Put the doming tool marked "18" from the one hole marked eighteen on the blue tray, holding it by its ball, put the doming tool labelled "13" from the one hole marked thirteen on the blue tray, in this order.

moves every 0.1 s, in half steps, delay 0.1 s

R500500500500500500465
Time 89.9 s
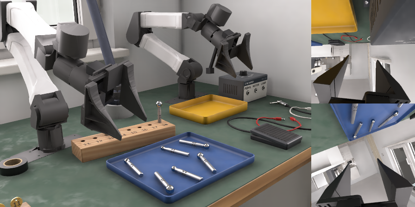C516 R488560414578537449560480577075 L573559541559550437581468549075

R502488508498498503500
R503470523497494510500
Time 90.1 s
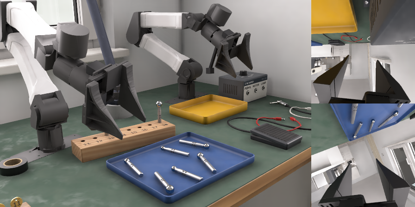C516 R488560414578537449560480577069 L573559541559550437581468549075

R506452548497488517500
R511440574497482524500
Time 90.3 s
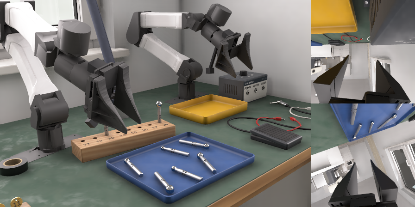C516 R488559417577540451560482578040 L573559541559550437581468549075

R512442599499478532500
R512454611502476539500
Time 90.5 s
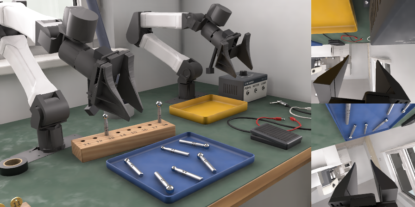C516 R489554423577546455556486582040 L573559541559550437581468549075

R510462618504476540500
R509466620504474540500
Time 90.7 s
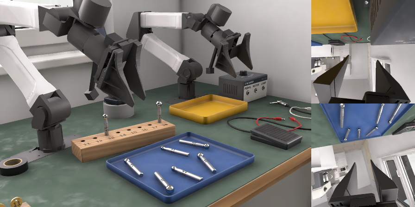C516 R490551431575552459552491585040 L573559541559550437581468549075

R510472623502472539500
R509476625503470537500
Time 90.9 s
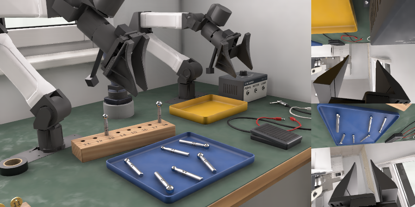C516 R492548443570564468545496589040 L573559541559550437581468549075

R507486626503468534500
R507494626504468533500
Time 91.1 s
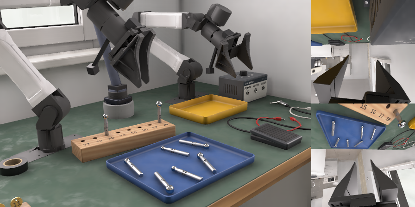C516 R493546454565572475536500593040 L573559541559550437581468549075

R508508622505468531500
R510520614506470529500
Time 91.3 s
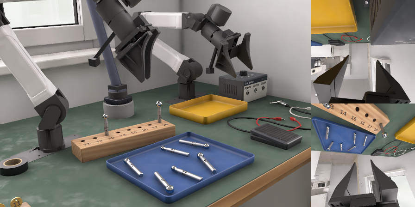C516 R494546465560578482527501596040 L573559541559550437581468549075

R511536593505472526500
R511550567505476522500
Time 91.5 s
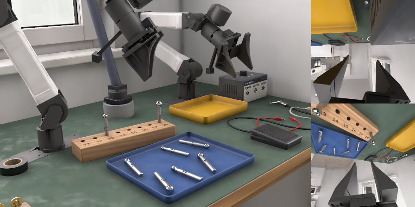C516 R495548475555583489518501598040 L573559541559550437581468549075

R507548542504482516500
R510538522503488511500
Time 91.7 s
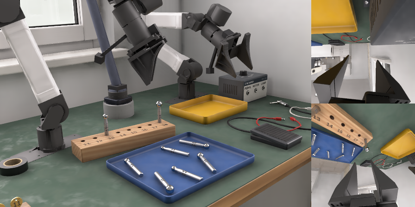C516 R495553480550586494511501599040 L573559541559550437581468549075

R506528509502492508500
hold
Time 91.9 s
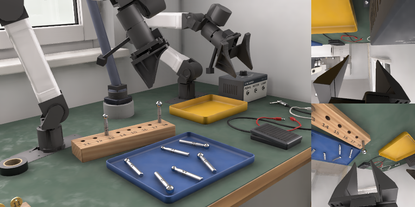C516 R496554481549587495509500600040 L573559541559550437581468549075

R499514502
hold
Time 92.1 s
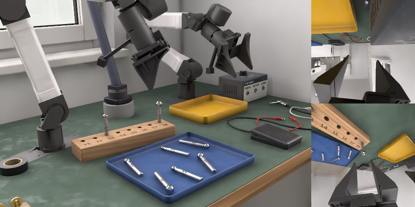C516 R497556482548588497507500600040 L573559541559550437581468549075

hold
hold
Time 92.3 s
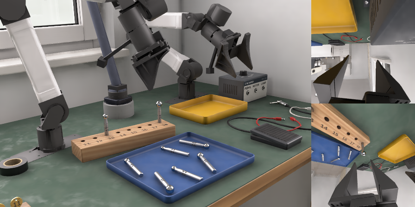C516 R496556482547588497507500600040 L573559541559550437581468549075

R505522499499500502489
R513538498
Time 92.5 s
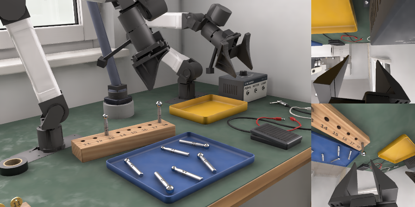C516 R496556482547588497507500600036 L573559541559550437581468549075

R519550500
R522554499
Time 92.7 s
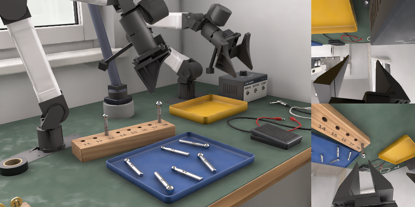C516 R497559482547588496507500600029 L573559541559550437581468549075

R519550500
R515546498
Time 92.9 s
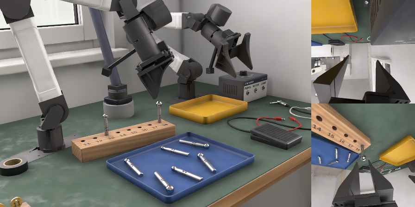C516 R499563482547588496507501600029 L573559541559550437581468549075

R511538497
R505528499
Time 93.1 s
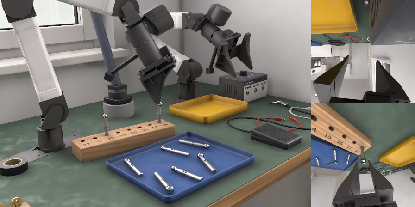C516 R501567482547588496507501600029 L573559541559550437581468549075

R501518498
hold
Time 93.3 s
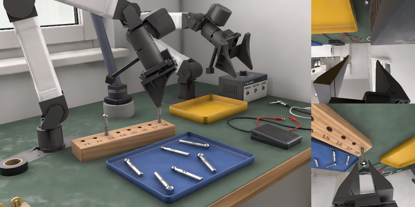C516 R501568482547588496507501600029 L573559541559550437581468549075

R500506500
R500502500502500501500
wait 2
R500502500500500500497
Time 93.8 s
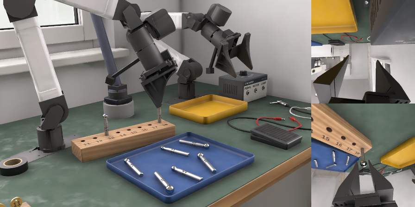C516 R501568482547588496507500600029 L573559541559550437581468549075

R500502500500500500496
hold
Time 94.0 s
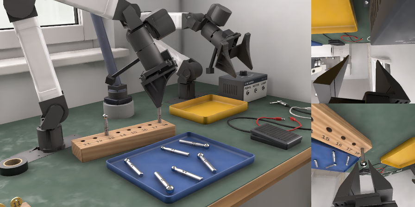C516 R501568482547588496507500600026 L573559541559550437581468549075

R501502498500500500497
hold
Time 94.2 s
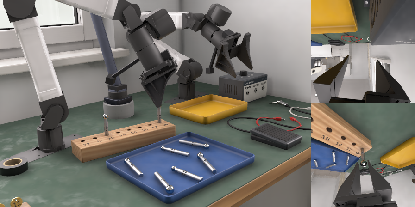C516 R501568482547588496507500600025 L573559541559550437581468549075

R500502500500500500497
hold
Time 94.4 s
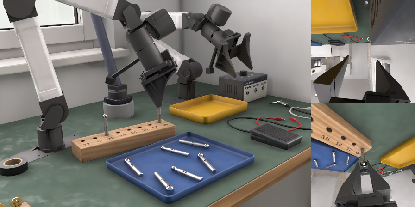C516 R501568482547588496507500600022 L573559541559550437581468549075

R501502498500500500497
hold
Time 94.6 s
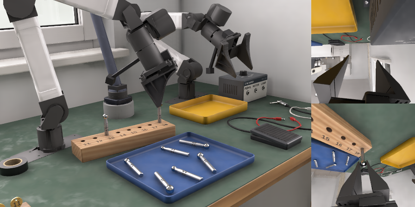C516 R501568482547588496507500600019 L573559541559550437581468549075

hold
R500490500
R503472499501500498500
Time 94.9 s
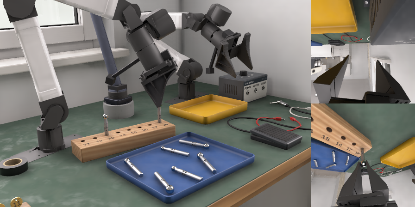C516 R501568482547588496507500600017 L573559541559550437581468549075

R504452498502500497500
R504432498
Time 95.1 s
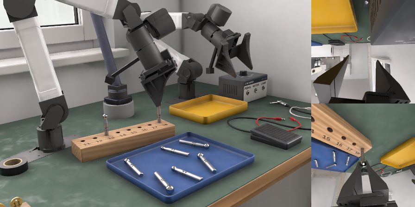C516 R501567482547588497507500600017 L573559541559550437581468549075

R500424481502502497500
R491422457502504501500
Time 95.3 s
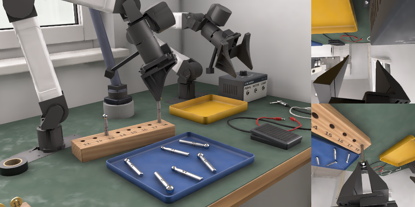C516 R501562481547588497507500600017 L573559541559550437581468549075

R482434426503506507500
R475450403504508509500
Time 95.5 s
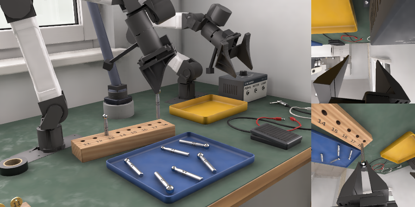C516 R500558479546589497508500600017 L573559541559550437581468549075

R470472388504508512500
R469492385503510514500
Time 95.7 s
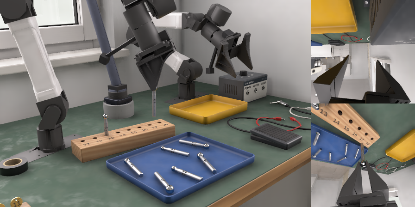C516 R497554468541591496511499599017 L573559541559550437581468549075

R469510390504510516500
R468524399504508516500
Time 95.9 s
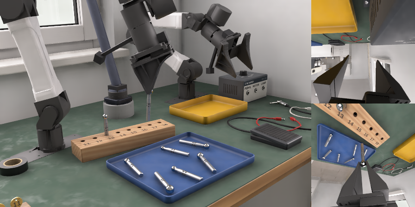C516 R494554458536593496514499599017 L573559541559550437581468549075

R472532415503506514500
R476534432503506511500
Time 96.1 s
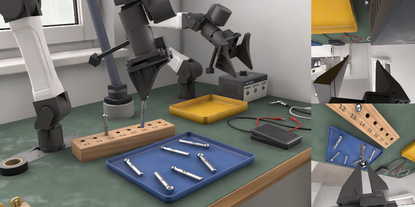C516 R492556452533594496516499599017 L573559541559550437581468549075

R481534451
R489528468
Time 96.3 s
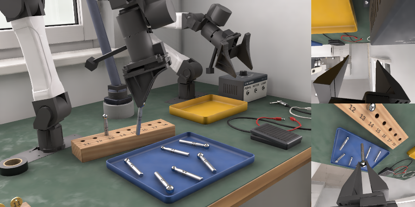C516 R490559444529595495519499598017 L573559541559550437581468549075

R495520481
hold
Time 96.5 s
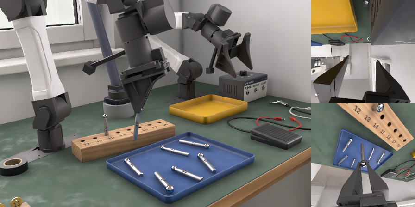C516 R489561442528596495519499598017 L573559541559550437581468549075

hold
R502506497
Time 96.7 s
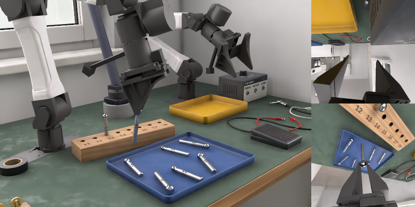C516 R489561441528596495519499598017 L573559541559550437581468549075

hold
hold
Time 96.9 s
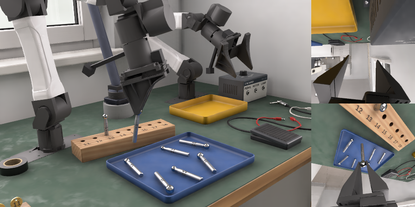C516 R489561441528596495519499598017 L573559541559550437581468549075

hold
R502522492502500501500
R505538484501500503500
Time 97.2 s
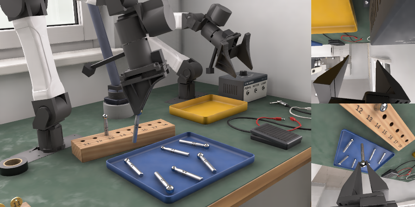C516 R489561441528596495519499598017 L573559541559550437581468549075

R504552482
R508554484498498503500
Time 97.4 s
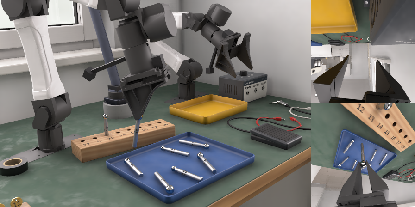C516 R489565439527596495519499598017 L573559541559550437581468549075

R520542486497498501500
R536528487498500496500
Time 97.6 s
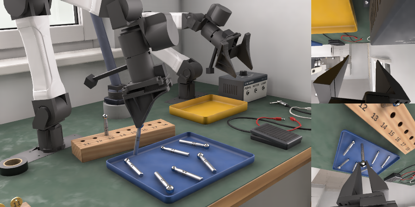C516 R490569438526596495519500598017 L573559541559550437581468549075

R552522487498500492500
R561526488498500492500
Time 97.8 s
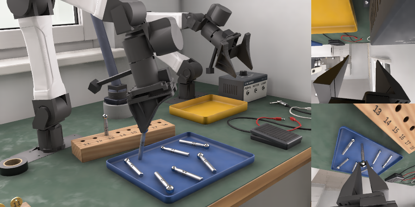C516 R493571437528596495519500598017 L573559541559550437581468549075

R562542491501500494500
R554560496502500497500
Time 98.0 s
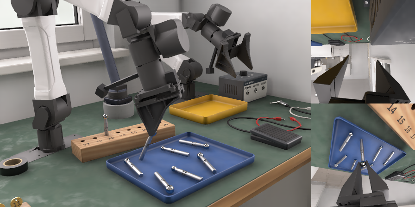C516 R497572436530595494519500598017 L573559541559550437581468549075

R544566496502500497500
R538564500501500494500
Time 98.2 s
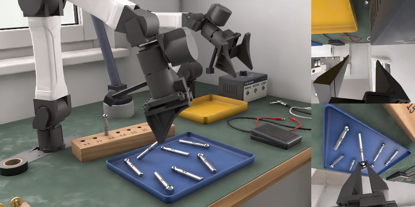C516 R503578435532595494519500598017 L573559541559550437581468549075

R526560499
R518554501502500497500
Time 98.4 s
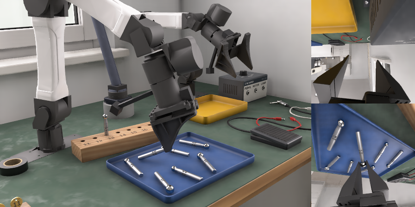C516 R506583435534594494519500598017 L573559541559550437581468549075

R511542502
R507528504
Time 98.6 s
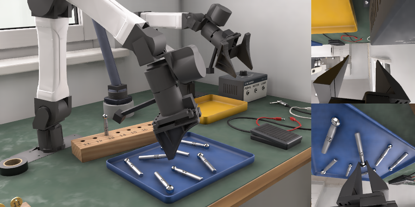C516 R507587434535594494519499598017 L573559541559550437581468549075

R504518505501500498500
hold
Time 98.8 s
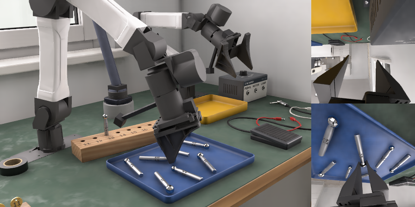C516 R507588434535594494519499598017 L573559541559550437581468549075

R503508502499500497500
R502504501
hold
R502504501
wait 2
R502504501498498499514
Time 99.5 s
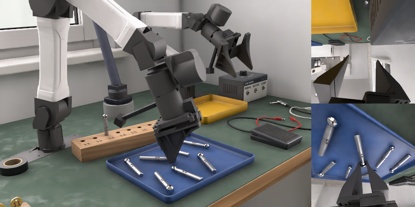C516 R508588434535593494519499598017 L573559541559550437581468549075

hold
hold
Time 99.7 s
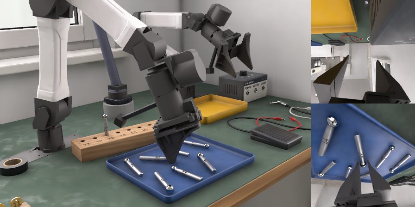C516 R508588434535593494519499598024 L573559541559550437581468549075

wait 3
R503474502499500497500
R502442504499500495500
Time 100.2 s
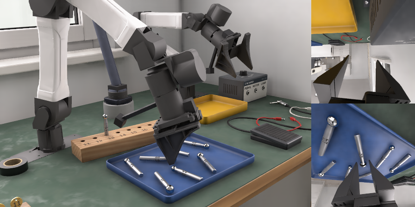C516 R508588434535593494519500598031 L573559541559550437581468549075

R491404511497504493500
R480380518495508490500
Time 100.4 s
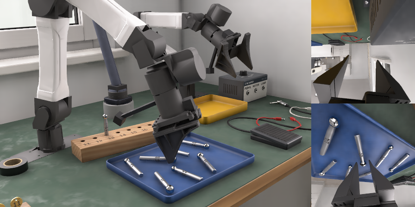C516 R507587434535593494519499598031 L573559541559550437581468549075

R451380534495512492500
R423396547497514493500
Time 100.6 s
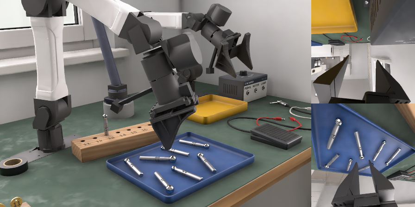C516 R506579435536593493520500598031 L573559541559550437581468549075

R403414556497514493500
R393428561497516493500
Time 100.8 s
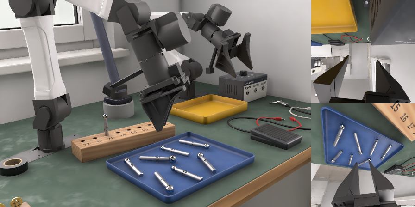C516 R500567439538592490525500597031 L573559541559550437581468549075

R382448567497516493500
R379464569499516495500
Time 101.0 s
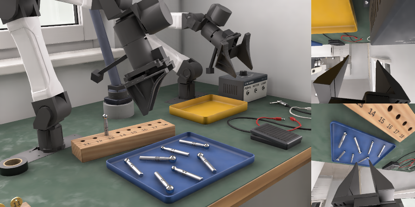C516 R492560444541590487529501596031 L573559541559550437581468549075

R381482565499516495500
R388496561498514496500
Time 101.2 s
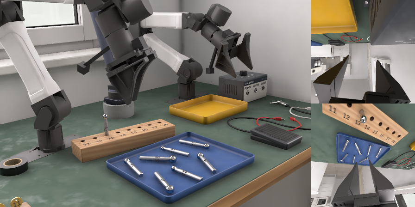C516 R485557449542589485532500595031 L573559541559550437581468549075

R406514551497512498500
R428526538498508499500
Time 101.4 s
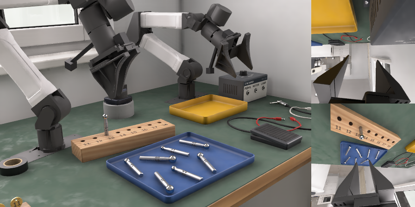C516 R473554456544588483537500593031 L573559541559550437581468549075

R459530522498506499500
R482528510499504497500
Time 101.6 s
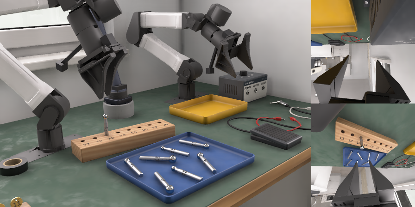C516 R467556460544588481539500592031 L573559541559550437581468549075

R493520503
hold
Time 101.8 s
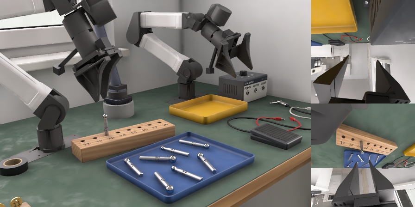C516 R465558461545587481540500592031 L573559541559550437581468549075

hold
hold
